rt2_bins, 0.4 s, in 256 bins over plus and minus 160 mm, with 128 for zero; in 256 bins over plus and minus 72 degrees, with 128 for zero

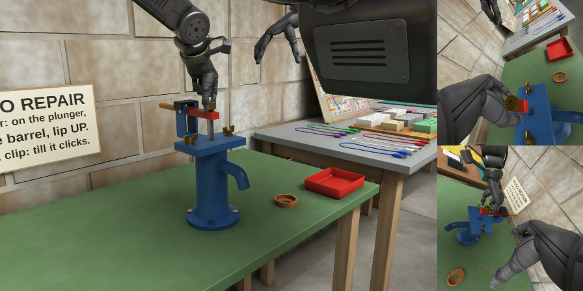R 457 -140 392, 0 1 -100, 66 75 0, 81, tips 13 -10 103, 18 89 104, 3 90 105, -11 90 102, -24 88 86. L 475 55 293, -1 1 -100, -68 74 2, 22, tips 13 -15 104, 13 -63 105, 6 -37 62, -8 -33 54, -18 -32 49. Base. Camera -193 462 414, 81 -52 -27, -55 -84 -2

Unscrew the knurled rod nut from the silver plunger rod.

0 128 128 128 128 128 128 0 128 128 128 128 128 128 128 128 128 128 128 128 128 128 128 129 127 128 128 128 71 184 128 128 128 128 128 128 128 128 128 128 128 129 128 128 129 128 128 128
